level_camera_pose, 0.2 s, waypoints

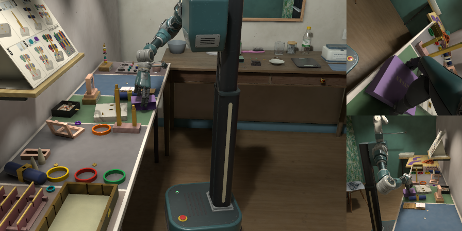R -149 668 1609, -20 98 -3, 15 0 -99, 96, tips 15 -14 122, 24 101 125, 6 94 125, -10 41 60, -22 40 54. Base. Camera 707, 0 42 91, 100 0 0
R463667652480598497515500401096t500500500i500500500m500500500r500500500l500500500 B500500500

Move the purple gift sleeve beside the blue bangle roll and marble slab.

R463663652t500499500i500505499m500511500r500500502l500500502
